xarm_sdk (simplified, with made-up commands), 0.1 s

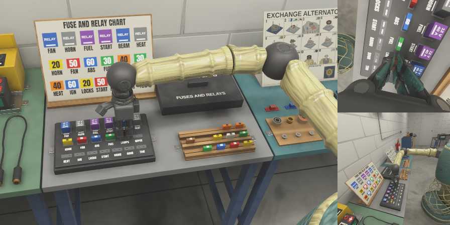R 778 61 869, 0 0 -100, 90 -43 0, 8. Base. Camera 109 450 1747, 53 -46 -71, -60 -79 6
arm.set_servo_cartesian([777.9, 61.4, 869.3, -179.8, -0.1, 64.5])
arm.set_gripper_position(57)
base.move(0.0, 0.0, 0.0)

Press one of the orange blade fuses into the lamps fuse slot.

arm.set_servo_cartesian([778.1, 61.2, 863.1, -179.9, -0.1, 64.5])
arm.set_gripper_position(0)
